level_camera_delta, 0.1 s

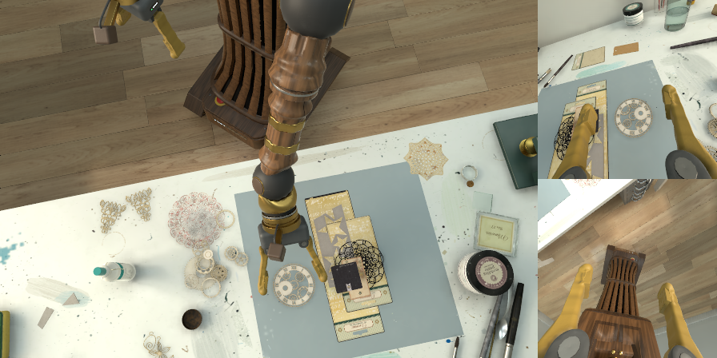R -203 634 407, 0 100 0, -84 0 55, 100. L 44 815 -4, 17 56 -81, -98 1 -21, 100. Camera 908, 0 97 23, 100 0 0

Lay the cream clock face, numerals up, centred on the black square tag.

R500500500500500500500 L501508495500500500460
